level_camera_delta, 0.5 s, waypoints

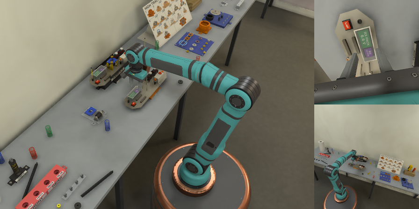R -45 1181 1237, 0 100 0, -85 0 52, 42. Camera 2125, 4 73 68, 100 -6 0

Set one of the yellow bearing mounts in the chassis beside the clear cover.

R636485624500540500509
